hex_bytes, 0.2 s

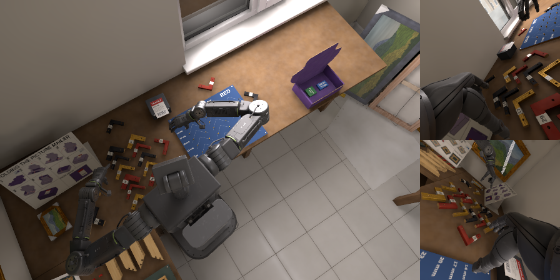R -174 1513 576, -20 98 -6, -94 -21 -27, 74, tips 13 -4 104, 18 83 106, 3 83 105, -11 83 103, -23 81 89. L -538 1515 330, 2 98 20, -6 20 -98, 60, tips 12 11 103, 13 -87 105, 6 -37 63, -8 -34 56, -18 -33 51. Base. Camera 2444, -1 95 32, 100 1 0

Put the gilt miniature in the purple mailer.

7FF7FB80080080080016B80080080080080080080080080080080080080080080068E9958487808997C441E800800800800800800800800800800800800800800800800800800
